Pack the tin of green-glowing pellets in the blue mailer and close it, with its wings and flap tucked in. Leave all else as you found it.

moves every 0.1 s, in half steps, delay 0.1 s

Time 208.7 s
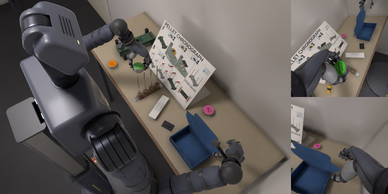C559 R572741326477591535584500554066t515506624i521587626m504587625r488588622l473590609e493731284 L484724424484597481401485506050t515486624i521421625m503421626r488428622l473426609e399714449

L555502403506518489500e576530468
L555506403506518489500e576526462
L553510402506518489500
L554512405506518489500
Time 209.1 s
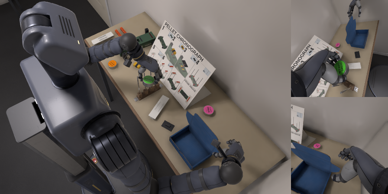C559 R572741326477591535584500554066t515506624i521587626m504587625r488588622l473590609e493731284 L496725403489599487402492520050t515486624i521421625m503421626r488428622l473426609e416721442

L554514407505518491500
L554518407505518491500
L556522408507518492500
L557524408507518492500e564498464
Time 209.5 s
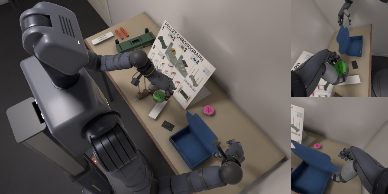C559 R572741326477591535584500554066t515506624i521587626m504587625r488588622l473590609e493731284 L508729383494600493405497532050t515486624i521421625m503421626r488428622l473426609e431724432

L557528410505518493500e563490474
L555534414504518495500e557490466
L556538416504518495500
L558542419502518494500
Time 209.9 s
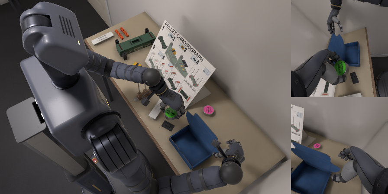C559 R572741326477591535584500554066t515506624i521587626m504587625r488588622l473590609e493731284 L520736364497600498411498545050t515486624i521421625m503421626r488428622l473426609e445723425

L556550423501518496500
L557558427501518496500e547484464
L557564433499518497500e557468485
L550572446498518499500e560458499
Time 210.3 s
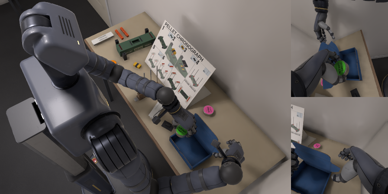C559 R572741325477591535584500554066t515506624i521587626m504587625r488588622l473590609e493731284 L533747347500600501418499557050t515486624i521421625m503421626r488428622l473426609e455720414

L541576460498516499500e556456499
L526564476498512499500e538466501
L514546490498508499500e523476502
L504524500t502478496i498512498m501510497e509488505
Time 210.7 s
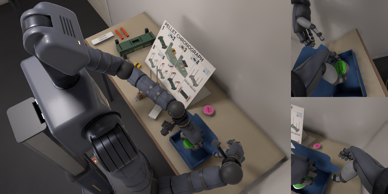C559 R572741325477591535584500554066t515506624i521587626m504587625r488588622l473590609e493732284 L540761339500600501425499566050t515486624i521421625m503421626r488428622l473426609e467712413

hold
hold
hold
L500512500e505494504
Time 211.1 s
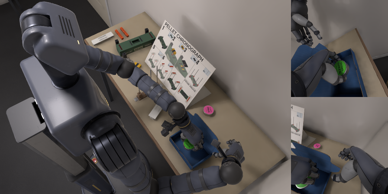C559 R572741326477591535584500554066t515506624i521587626m504587625r488588622l473590609e493731284 L541763339500600500425500567050t516487624i520421625m504422625r488428622l473426609e468710414

L498526499e509490505
L499540502e503498499
L500548500
L498550499
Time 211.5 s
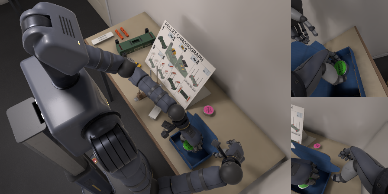C559 R572741326477591535584500554066t515506624i521587626m504587625r488588622l473590609e493732284 L541770339500600500425500566050t516487624i520421625m504422625r488428622l473426609e469709414

L498546499
L499538502
L500530500t500478496i500512498m501509498
L498516499
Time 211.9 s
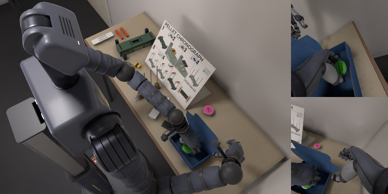C559 R572741325477591535584500554066t515506624i521587626m504587625r488588622l473590609e493732284 L541780339500600500425500566050t516487624i520421625m504422625r488428622l473426609e468712410

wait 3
L500502500t500489499i500506499m501505499
Lt501500500i500501500m500501500
Lt500501500i500498500m500498500r500498500l500498500
L499500502t500502500i500497500m500497500r500497500l500497500
L500498500t500503500i500496500m500496500r500495500l500495500
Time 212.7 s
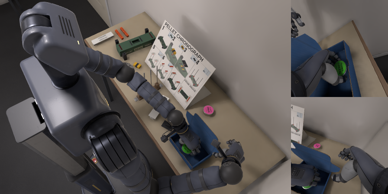C559 R572741325477591535584500554066t515506624i521587626m504587625r488588622l473590609e493732284 L541781339500600500425500566053t516489624i521420625m504421625r488427622l473425609e467713409

L500494500t500507500i500493500m500493500r500488500l500489500
L500482500t500505500i500495500r500488500l500488500
L499466502t500502500r500491500
L499442502498494499500
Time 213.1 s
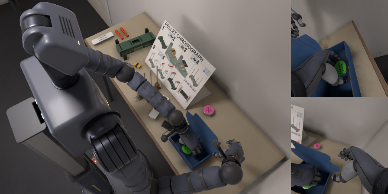C559 R572741325477591535584500554066t515506624i521587626m504587625r488588622l473590609e493732284 L540780339500600500425500566065t515494625i521414625m504414625r488416622l472413610e467712410

L496424505496488500500
L484412513491478501500e496484550
L472408524489470502500e492482563
L463410536487466501500e477494562
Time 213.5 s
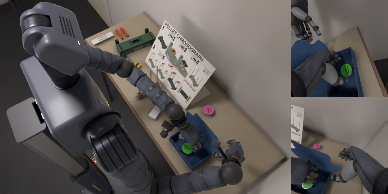C559 R572741325477591536584500554066t515506624i521587626m504587625r488588622l473590609e493731284 L539764340500600497420502559066t515494624i521413625m504413625r488412622l472411609e467710417

L461414543487464501500e465504553
Re499502508 L462418552487464501500e463506548
L467420556489466502500
L471422560488466504500
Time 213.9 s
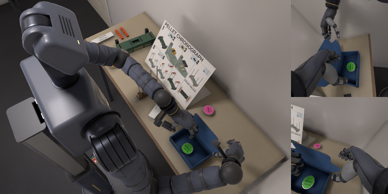C559 R572741326477591535584500554066t515506624i521587626m504587625r488588622l473590609e493732284 L531745349502599487407507536066t515494625i521413625m504413625r488412622l472411609e461710429

L476422564486466503500
L481424568487466501500
L490424569489464502500
L499426572488464504500
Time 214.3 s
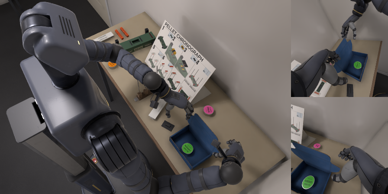C559 R572741326477591535584500554066t515506624i521587626m504587625r488588622l473590609e493732285 L526728362506597478401508511066t515494625i521413625m504413625r488412622l472411609e454710438

L511436574488466504500e494480528
L531472565489466502500e494490517
L548512548487466501500e495508496
L551552517487464501500e494530470
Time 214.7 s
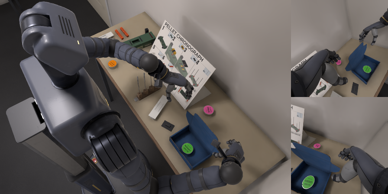C559 R572741326477591535584500554066t515506624i521587626m504587625r488588622l473590609e493732285 L529716377511595471402506484066t515494625i521413625m504413625r488412622l472411609e452707443

L544580491489464500500e492542452
L533592474489466500500
L524588469489468500500
L516568474492476499500
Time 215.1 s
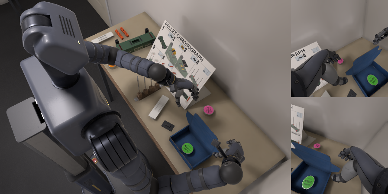C559 R572741326477591535584500554066t515506624i521587626m504587625r488588622l473590609e493732285 L539730377518592466409502458066t515494625i521413625m504413625r488412622l472411609e450715434

L509544482494484500500
L505522491
L501508498500498500500
hold
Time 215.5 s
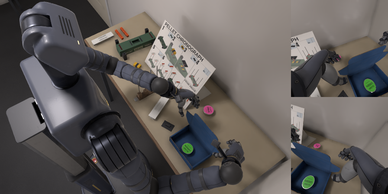C559 R572741325477591535584500554066t515506624i521587626m504587625r488588622l473590609e493732285 L542741373522591464415500447066t515494625i521413625m504413625r488412622l472411609e449720426

hold
R496514505t500504500i500497500m500496500r500496500l500495500 L504514495t500495500i500505500m500504500r500504500l500503500
R494528511t500512500i500489500m500488500r500488500l500487500 L508526490t500488500i500513500m500512500r500512500l500511500
R493530512t500512500i500489500m500488500r500488500l500488500 L509528488t500488500i500513500m500512500l500511500
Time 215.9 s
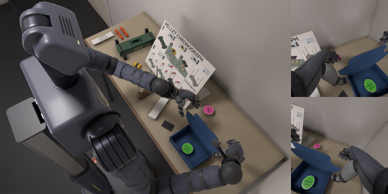C559 R571742326477591535584500554065t515507624i521587626m504587625r488587622l473589609e492732285 L542742373522591464415500447064t515493625i521414625m504414625r488413622l473412609e449720426

R494524511t500511500i500489500m500488500r500488500l500488500 L508524490t500489500i500512500m500512500r500512500l500510500e503502492
R495520509t500510500i500487500m500488500r500488500l500488500 L505520491t500490500i500512500m500512500r500512500l500511500e503500497
R495516507500502500500t500509500i500487500m500488500r500488500l500488500 L504514495500498500500t500490500i500511500m500512500r500513500l500511500
R499508504501506503500t500510500i500486500m500487500r500487500l500488500 L503508499497494501500t500490500i500512500m500513500r500513500l500511500
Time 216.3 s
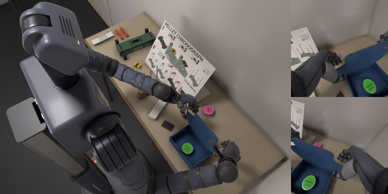C559 R570748328477591535584500554035t515521625i521572626m504571626r488571622l473572609e489733286 L544748370522591464415500447034t515479625i521431625m504429626r488429622l472426610e449721424

R501502503500514506500t500511500i500493500m500494500r500494500l500495500e498500493 L502504501494488504500t500489500i500505500m500506500r500506500l500505500
R506500502498522512500t500509500i500494500m500495500r500495500l500496500e501498485 L504500501489478507500t499496500i500505500m500505500r500505500l500506500
R506500502499528515500t500505499i500495499m500497499 L504500501486470508500t499495500
R503500499500532517500t500502500i500498500 L499500502486468508500t500497499
